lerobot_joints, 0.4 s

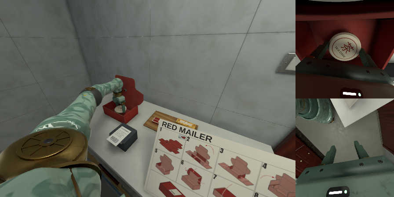R joints 131 68 -95 128 159 -127 16, 365 -288 1079, -1 0 -100, 100 1 -1, 58. L joints 82 71 -83 34 124 -96 -7, 414 723 856, 0 -1 -100, 4 -100 1, 95. Torso joints 271. Base. Head 50 30. Camera 152 69 1331, 56 66 -50, 76 -65 0
{"right_j1.pos": 131.1, "right_j2.pos": 68.3, "right_j3.pos": -95.4, "right_j4.pos": 127.7, "right_j5.pos": 158.7, "right_j6.pos": -126.8, "right_j7.pos": 15.9, "right_grip.pos": 53, "left_j1.pos": 82.3, "left_j2.pos": 70.8, "left_j3.pos": -82.6, "left_j4.pos": 33.6, "left_j5.pos": 124.4, "left_j6.pos": -96.2, "left_j7.pos": -6.8, "left_grip.pos": 86, "t1.pos": 271.3, "forward.pos": 0.0, "left.pos": 0.0, "turn_left.pos": 0.0, "pan.pos": 49.7, "tilt.pos": 29.8}

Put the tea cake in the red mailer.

{"right_j1.pos": 131.0, "right_j2.pos": 68.1, "right_j3.pos": -95.5, "right_j4.pos": 127.7, "right_j5.pos": 158.6, "right_j6.pos": -126.8, "right_j7.pos": 15.9, "right_grip.pos": 53, "left_j1.pos": 76.4, "left_j2.pos": 67.1, "left_j3.pos": -81.5, "left_j4.pos": 27.7, "left_j5.pos": 124.9, "left_j6.pos": -90.1, "left_j7.pos": -12.2, "left_grip.pos": 83, "t1.pos": 271.3, "forward.pos": 0.0, "left.pos": -0.2, "turn_left.pos": 0.0, "pan.pos": 49.7, "tilt.pos": 29.8}
